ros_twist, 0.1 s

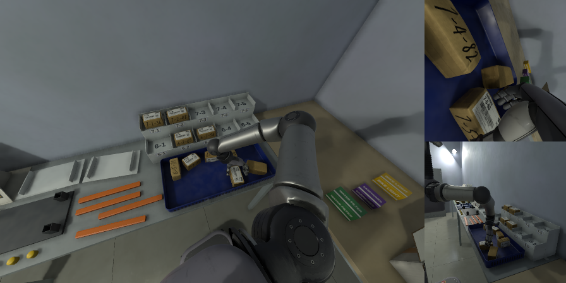R 329 -290 49, -33 11 -94, -31 -95 0, 71, tips 13 -3 105, 18 81 105, 3 80 105, -11 81 102. Base. Head -29 52. Camera 117 -39 687, 54 -30 -79, -49 -87 0

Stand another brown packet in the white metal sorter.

twist: {linear: {x: -0.002, y: 0.002, z: -0.018}, angular: {x: 0.00, y: 0.00, z: 0.00}}
gripper: {position: 0.070}
thumb: {thumb_x: -0.001, thumb_y: 0.010, thumb_z: 0.000}
index: {index_x: 0.000, index_y: 0.000, index_z: 0.000}
middle: {middle_x: 0.000, middle_y: 0.000, middle_z: 0.000}
ring: {ring_x: 0.000, ring_y: 0.000, ring_z: 0.000}
cmd_vel: {linear: {x: 0.000, y: 0.000}, angular: {z: 0.00}}
head: {pan: 0.00, tilt: 0.00}
